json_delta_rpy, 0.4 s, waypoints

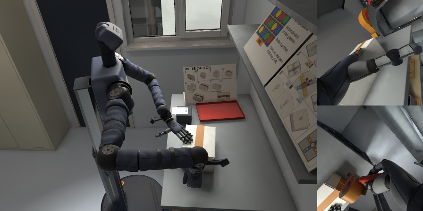R 324 -526 262, 18 76 -62, -26 -58 -78, 15, tips 17 33 124, 18 64 125, 6 64 124, -12 46 112, -14 25 66. L 362 -124 68, 14 -31 -94, -36 87 -34, 96, tips 123 -4 33, 23 -149 90, 0 -160 94, -22 -150 91, -43 -126 80. Base. Camera 87 -1143 1095, 14 81 -57, 97 -22 -8

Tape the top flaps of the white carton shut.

{"right": {"position": {"x": 3.3, "y": 0.2, "z": 0.1}, "rotation": {"roll": 1.0, "pitch": -0.1, "yaw": 0.0}, "grip": 0.01, "thumb": {"thumb_x": 3.4, "thumb_y": 39.2, "thumb_z": -21.1}, "index": {"index_x": 2.4, "index_y": -28.3, "index_z": -12.1}, "middle": {"middle_x": -0.1, "middle_y": -15.4, "middle_z": -6.1}, "ring": {"ring_x": 0.1, "ring_y": 0.7, "ring_z": 0.3}, "little": {"little_x": 2.3, "little_y": 1.2, "little_z": 0.0}}, "left": {"position": {"x": 2.8, "y": 2.8, "z": -11.1}, "rotation": {"roll": 3.2, "pitch": 1.9, "yaw": 0.6}, "thumb": {"thumb_x": 0.0, "thumb_y": 0.0, "thumb_z": -0.1}, "index": {"index_x": 6.7, "index_y": 5.2, "index_z": 7.4}, "middle": {"middle_x": 7.7, "middle_y": 6.3, "middle_z": 8.4}, "ring": {"ring_x": 7.7, "ring_y": 4.7, "ring_z": 6.4}, "little": {"little_x": 3.7, "little_y": 1.4, "little_z": 2.3}}}
